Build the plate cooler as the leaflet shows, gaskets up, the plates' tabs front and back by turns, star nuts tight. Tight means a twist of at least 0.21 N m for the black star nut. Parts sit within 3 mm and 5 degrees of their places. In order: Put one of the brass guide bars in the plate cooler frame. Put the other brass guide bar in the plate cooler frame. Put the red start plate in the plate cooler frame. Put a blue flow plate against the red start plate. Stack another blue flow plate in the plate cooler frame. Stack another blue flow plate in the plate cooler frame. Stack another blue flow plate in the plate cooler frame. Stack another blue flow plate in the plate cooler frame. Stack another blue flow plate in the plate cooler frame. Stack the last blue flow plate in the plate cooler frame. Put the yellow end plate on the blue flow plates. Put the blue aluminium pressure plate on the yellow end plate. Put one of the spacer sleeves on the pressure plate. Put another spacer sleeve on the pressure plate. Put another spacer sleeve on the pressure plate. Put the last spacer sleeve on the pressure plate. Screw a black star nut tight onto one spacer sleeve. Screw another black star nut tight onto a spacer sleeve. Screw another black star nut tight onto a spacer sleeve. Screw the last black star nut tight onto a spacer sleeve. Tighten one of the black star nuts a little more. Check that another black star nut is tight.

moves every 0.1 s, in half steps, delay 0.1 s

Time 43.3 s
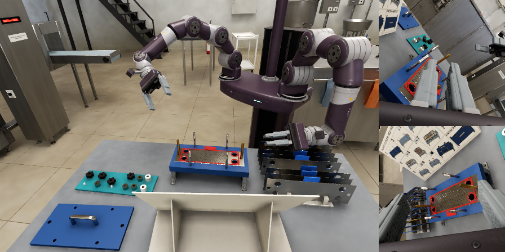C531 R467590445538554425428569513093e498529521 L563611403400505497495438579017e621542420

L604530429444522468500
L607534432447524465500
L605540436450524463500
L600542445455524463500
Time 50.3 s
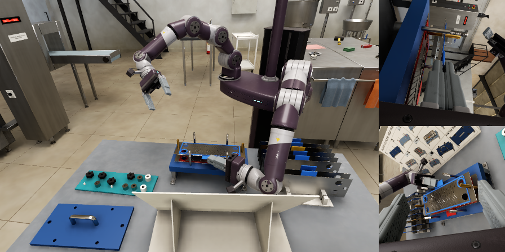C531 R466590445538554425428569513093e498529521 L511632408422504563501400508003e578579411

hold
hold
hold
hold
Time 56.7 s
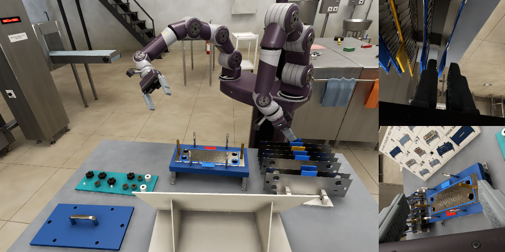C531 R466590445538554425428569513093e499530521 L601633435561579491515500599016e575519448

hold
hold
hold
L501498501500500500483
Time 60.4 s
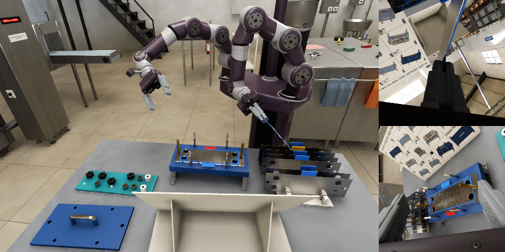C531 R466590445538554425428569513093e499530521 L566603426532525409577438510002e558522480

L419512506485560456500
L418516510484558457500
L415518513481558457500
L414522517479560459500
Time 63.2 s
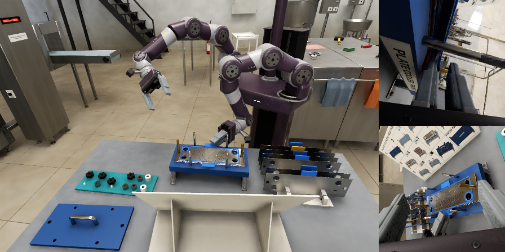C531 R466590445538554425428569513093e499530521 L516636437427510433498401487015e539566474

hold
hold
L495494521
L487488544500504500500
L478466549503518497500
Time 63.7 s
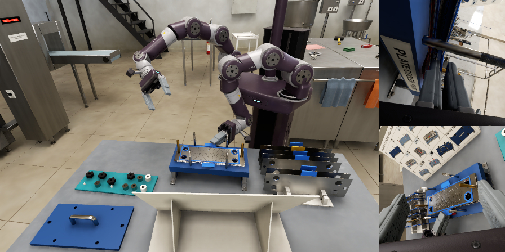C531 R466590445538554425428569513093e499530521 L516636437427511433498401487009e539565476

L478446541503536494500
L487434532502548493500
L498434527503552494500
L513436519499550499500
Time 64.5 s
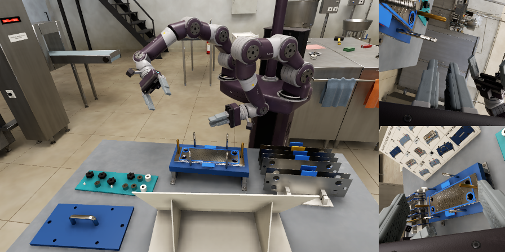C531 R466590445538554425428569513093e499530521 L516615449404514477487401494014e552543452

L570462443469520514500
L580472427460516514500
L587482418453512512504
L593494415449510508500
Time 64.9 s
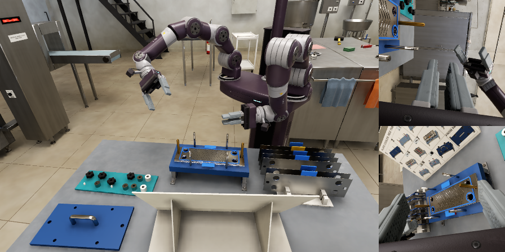C531 R466590445538554425428569513093e499530521 L529608438401503490495401516014e576542426

L596502415445508504500
L599510418441508496500
L600514422439510492503
L601516426438512488500
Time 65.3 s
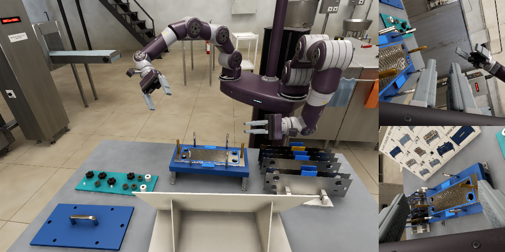C531 R467590445538554425428569513093e499530521 L549608420400498496500415553018e607542415

L603518428437514484500
L604522426437516478500
L606524431438518474500
L608530433440518470500
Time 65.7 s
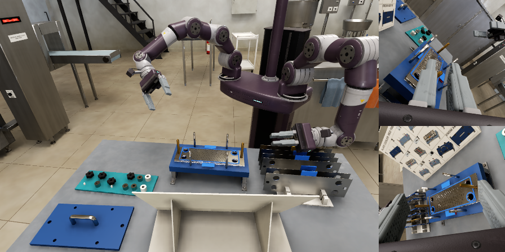C531 R467590445538554425428569513093e499530521 L570612405401509505499446584018e626540415

L608534436442520467500
L607540440448520464500
L601542446455520466500
L581538460465520470500
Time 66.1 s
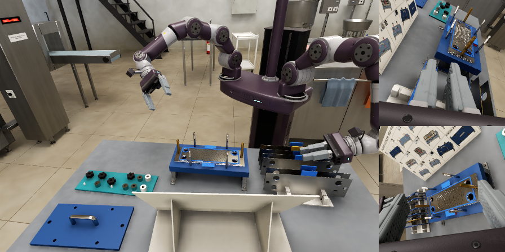C531 R467590445538554425428569513093e499530521 L589618392405530510504479598017e636540416

L555528474476518478500
L528516489486510489500
hold
hold
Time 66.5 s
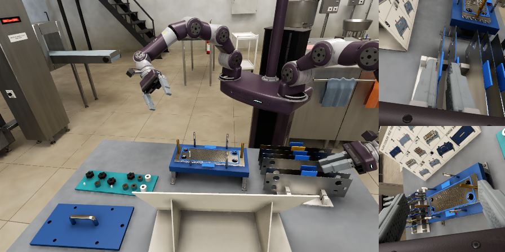C531 R467590445538554425428569513093e499530521 L603625384414548513515499599017e640543415

hold
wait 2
L500498503
L499498504
hold
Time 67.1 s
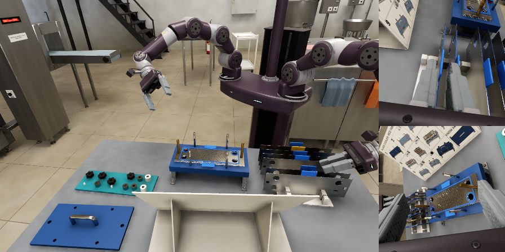C531 R467590445538554425428569513093e499530521 L604626384414549513515500599017e640542416

hold
hold
L489510506
L476524507500500497500
L470532510
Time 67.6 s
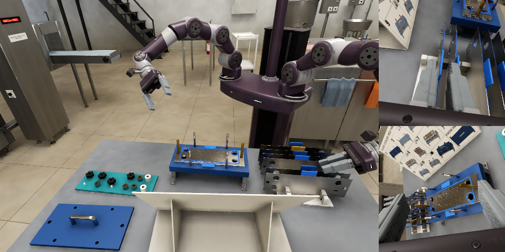C531 R467590445538554425428569513093e499530521 L604626384414549513515500599017e639543415

L474528508
L483518505
L490508504
hold
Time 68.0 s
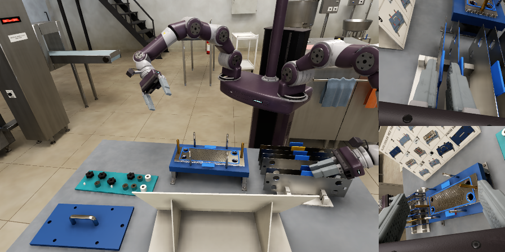C531 R466590445538554425428569513093e499530521 L598633386415550513515500599017e637546413

hold
hold
L501498501500500500483
hold
hold
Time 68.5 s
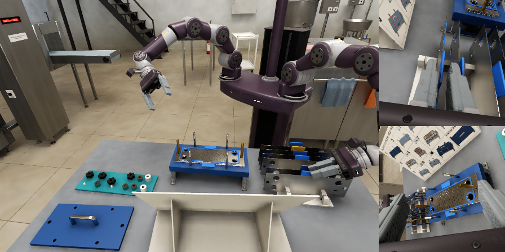C531 R467590445538554425428569513093e499530521 L597633386415550513515500599017e636546413

hold
L500488503
L500470503
L500450503
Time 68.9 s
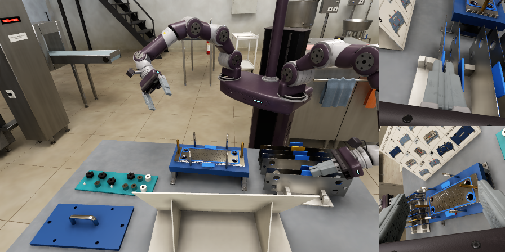C531 R467590445538554425428569513093e499530521 L597632386415550513515500599003e636546413

L500434503
L500418503
L500404503
L500406503
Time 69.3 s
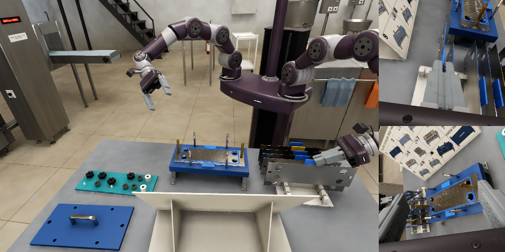C531 R467590445538554425428569513093e499530521 L597618386415551513514500599003e635536418

L500420503
L500446503
L500474503
hold
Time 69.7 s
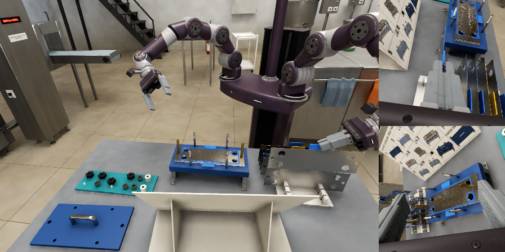C531 R467590445538554425428569513093e499530521 L597604386415551513515500599002e632526424

hold
hold
L479482507514502500500
L452468514533502502500
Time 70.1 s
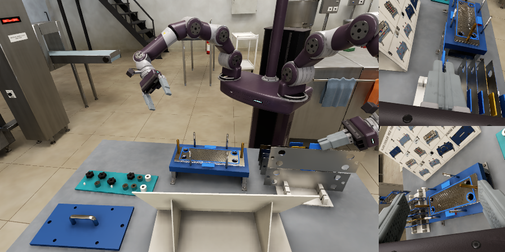C531 R467590445538554425428569513093e499530521 L597604386415550513515499599002e632526424

L415468522552502505500
L389478527565502506500
L374492531573504504500
L371502534576502501500
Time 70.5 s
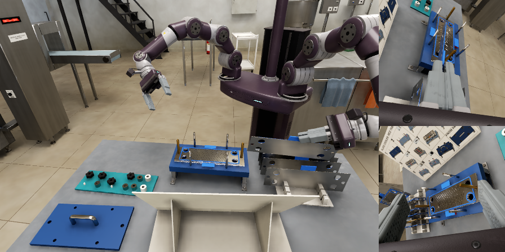C531 R466590445538554425428569513093e499530521 L578598390414539533517461590002e624527420

L371510534572502497500
L372516535569504494500
L375524535565506489500
L375530535562504487500
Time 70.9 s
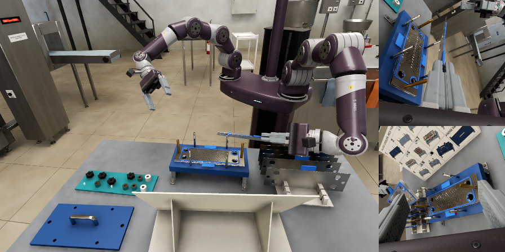C531 R467590445538554425428569513093e499530521 L554601396416522550518425563003e608537412

L378536535557504484500
L381542535551504484500
L386548535547502482500
L395552535544500482500
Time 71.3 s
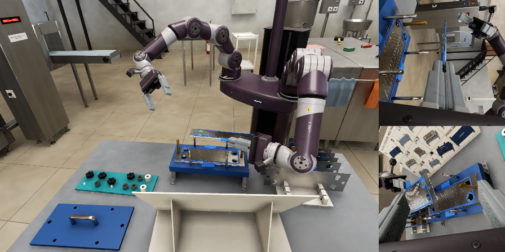C531 R466590445538554425428569513093e499530521 L526609404421507561509403523003e590551409

L423550527534500486500
L456546518523500492500
L481528510
L496510504504500499500
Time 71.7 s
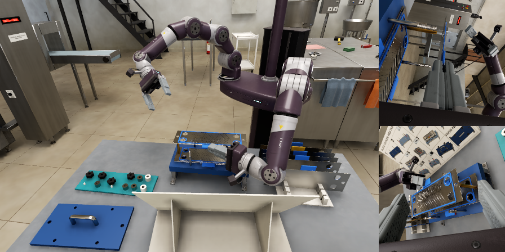C531 R466590445538554425428569513093e499530521 L511620409422500563500400501003e578565410

hold
hold
L503508500500498500500
L504516496
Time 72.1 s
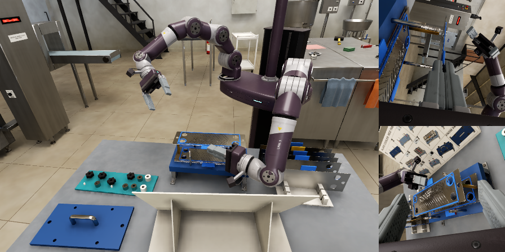C531 R466590445538554425428569513093e499530521 L511620409422500563500400500003e578567410

L504522499
L503524500499500501500
L501534501493500501500
L501546501486500503500
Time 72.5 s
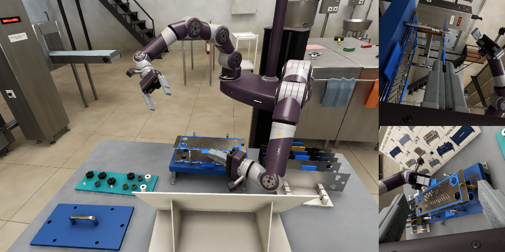C531 R466590445538554425428569513093e499530521 L512625408422501562500400501003e578571410

L501548504483498503500
L501542504483498503514
L501524504487500501507
L501508501
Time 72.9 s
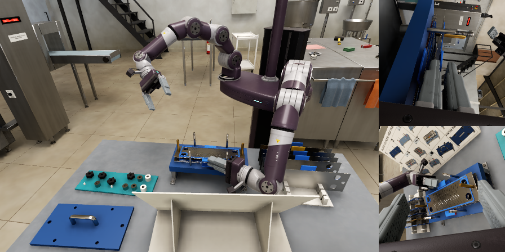C531 R466590445538554425428569513093e499530521 L512635408422507562502401513017e578577410

hold
hold
hold
L486490480501486501500
L475478460503472503500
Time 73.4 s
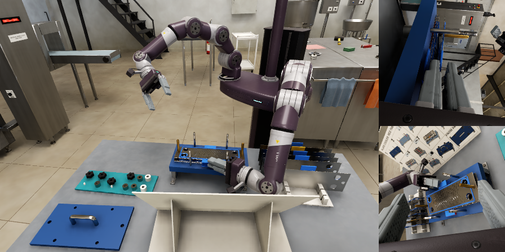C531 R466590445538554425428569513093e499530521 L512636408422507562502401514009e578578410

L482452453511460497500
L498430455521454493500
L512430455534446489500
L519446456541442488500
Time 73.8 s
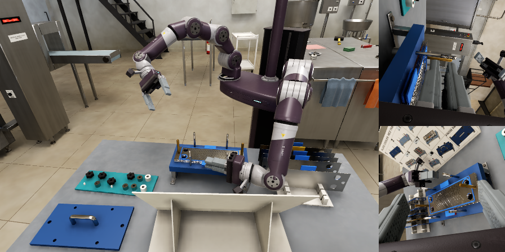C531 R466590445538554425428569513093e499530521 L508627399409505541498400506009e580568410

L525460459547440488500
L529468461547440491500
L532474464547440491500
L536478468545440492505
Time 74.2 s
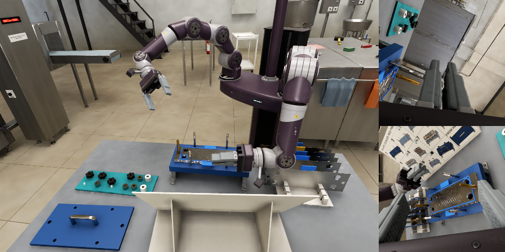C531 R466590445538554425428569513093e499530521 L513618390400506500494404472009e583551414

L539480474545438495500
L544482479545438498500
L551484484544436499500
L555488488541434502500
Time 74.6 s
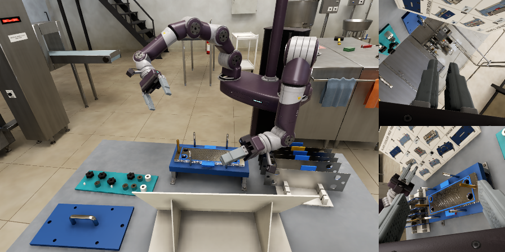C531 R466590445538554425428569513093e499530521 L521614384409517461510419442014e583538421

L559494495537432503500
L566498502535432505500e471458553
Re497498497 L571500509535430508500e468458553
L572500516532428510500
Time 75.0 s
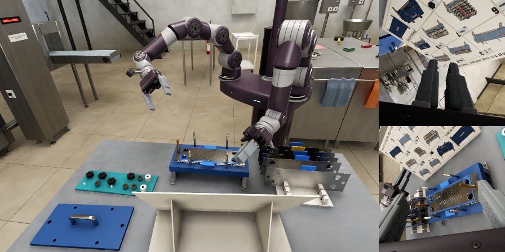C531 R466590445538554425428569513093e499530521 L532613382431529434537435433014e580528432

L573504524528428514500
L576504529525428517505
L576506535522428517500
L574506539520426520497
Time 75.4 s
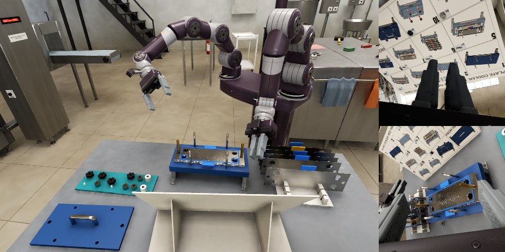C531 R466590445538554425428569513093e499530521 L550614387471543415576457452020e574521443

L573508543517426523500
L573510546515426524500
L570510549514426526500
L566512553511426526500
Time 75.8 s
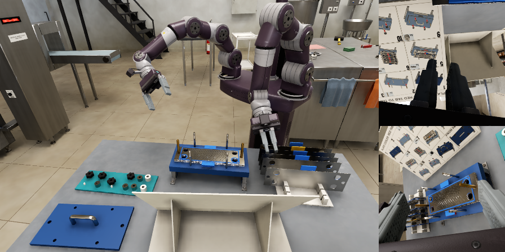C531 R466590445538554425428569513093e499530521 L564616395503552415595473487017e572518452

L562514554508426526500
L557514556508426526500
L556516557507426524500
L554516559507424521500
